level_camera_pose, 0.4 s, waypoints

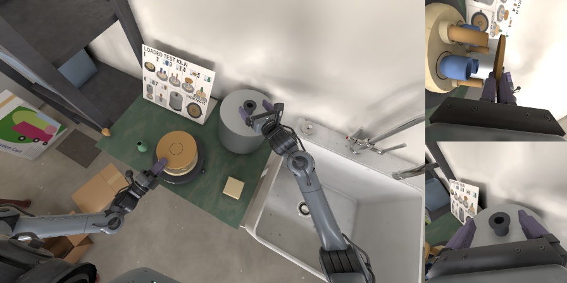R 164 575 408, -31 32 89, 95 0 33, 94. L -204 698 217, 64 -2 77, -2 -100 -1, 10. Base. Head 20 66. Camera 860, 0 91 41, 100 0 0
R541644352469532589595500533094 L449675304564498577498400499010 B500500500 E500500

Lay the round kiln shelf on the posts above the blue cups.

L445676307563497578497400498000 E499500
